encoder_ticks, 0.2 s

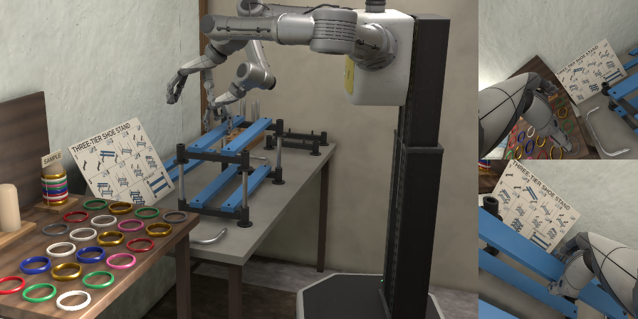R joints 93 38 -114 126 41 -78 137, 562 -54 246, 0 1 -100, 97 -25 0, 49, tips 13 18 134, 25 83 135, 7 83 135, -12 46 61. L joints 72 90 -67 110 -97 50 -151, 595 322 433, 7 -2 -100, -97 25 -7, 104, tips 9 10 133, 25 -112 135, 6 -113 135, -11 -113 131. Torso joints 743. Base. Camera 355 2009 809, 6 -95 -31, -100 -7 0
3102,2483,751,3478,2518,1162,3609,49,13,18,134,25,83,135,7,83,135,-12,46,61,2870,3073,1287,3295,939,2615,330,104,9,10,133,25,-112,135,6,-113,135,-11,-113,131,743,0,0,2048

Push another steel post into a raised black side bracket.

3102,2483,751,3478,2518,1162,3609,60,12,12,134,25,89,135,7,89,135,-12,45,66,2870,3073,1287,3295,939,2615,330,104,9,10,133,25,-112,135,6,-113,135,-11,-113,131,743,0,0,2048
